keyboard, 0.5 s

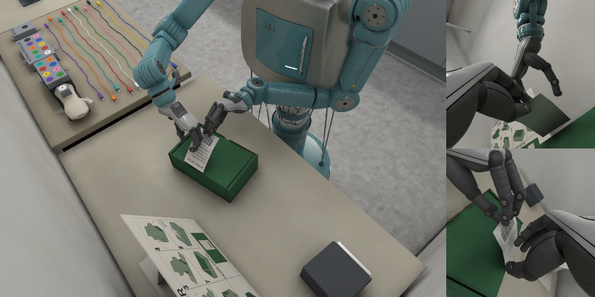R -158 751 570, -6 99 -13, 74 -4 -67, 30, tips 15 24 124, 21 69 125, 4 69 125. L -99 744 599, -55 43 -72, 26 90 34, 0, tips 15 -42 123, 21 -53 125, 4 -54 124. Base. Camera 1700, -6 81 58, 100 8 0

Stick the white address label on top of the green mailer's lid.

R> d19 f34 s14 L> d4 f18 w5 k1
